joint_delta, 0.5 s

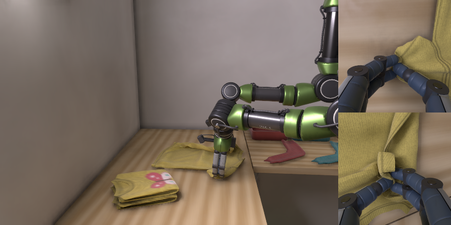R joints -4 -6 99 20 -87 85, 447 -206 33, 15 -33 -93, 8 -94 34, 0, tips 0 -11 143, 12 2 146, -12 0 145. L joints -22 -4 93 37 -71 103, 431 20 24, 10 0 -99, 0 -100 0, 0, tips 0 6 145, 12 -3 147, -12 -3 146. Torso joints 706. Base. Camera 283 991 467, 31 -92 -23, -95 -31 -3

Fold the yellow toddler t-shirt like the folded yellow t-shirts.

R503502498516498500500t500501499i500505498m500508499 Lt500472482i500525485m500522487 B500500500
